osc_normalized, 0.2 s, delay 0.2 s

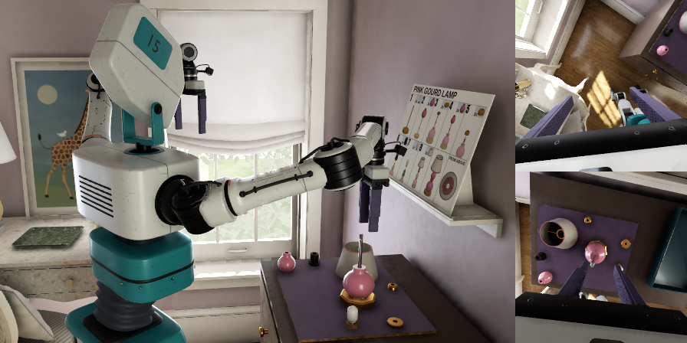R 514 -375 1105, 0 0 -100, -59 -81 0, 58. L 438 314 1296, 0 0 -100, 0 -100 0, 128. Base. Camera -514 -1009 1544, 67 70 -25, 72 -70 0

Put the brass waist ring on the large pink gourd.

[-0.028, -0.122, -0.121, -0.010, 0.005, -0.208, 0.03, 0.000, 0.000, 0.000, 0.000, 0.000, 0.000, -1.00, 0.000, 0.000, 0.000]
